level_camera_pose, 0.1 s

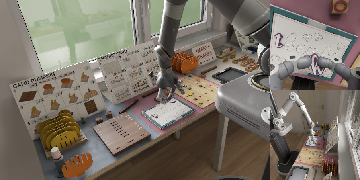R 112 633 940, 3 100 2, 65 -4 76, 10, tips 0 -19 158, 30 104 171, 0 15 160, -30 106 171. Base. Camera 701, -5 51 86, 99 10 0
R528658485503600502565496576010t500500500i500500500m500500500r500500500 B500500500

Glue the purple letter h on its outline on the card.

R519659481504600502588496547000t500503499m500495498
